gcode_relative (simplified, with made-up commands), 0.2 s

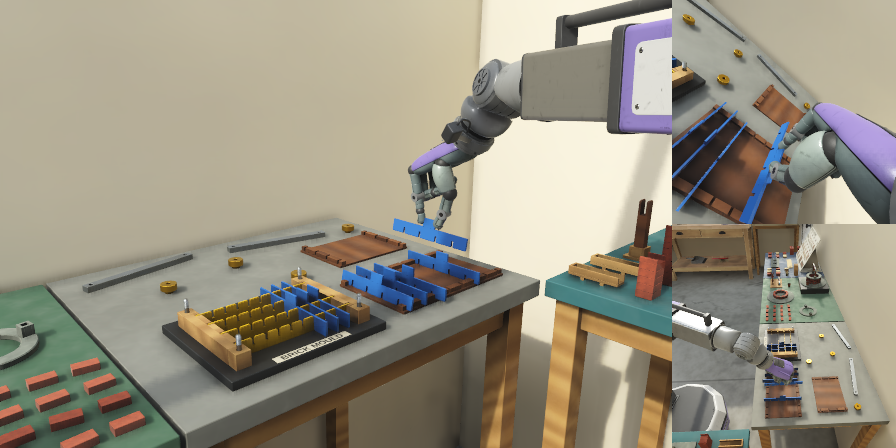R 753 -134 97, 0 0 -100, 99 15 0, 3, tips 15 30 122, 16 64 123, 7 32 70, -8 29 64, -17 30 57. Base. Camera 70 438 337, 83 -49 -27, -51 -86 -1

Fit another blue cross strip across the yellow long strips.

G91 G1 X-4.4 Y24.7 Z-0.1 A-1.1 B-0.1 C0.1 S0.0
M100 (thumb) -0.4 0.3 0.4
M100 (index) 0.0 2.0 0.4
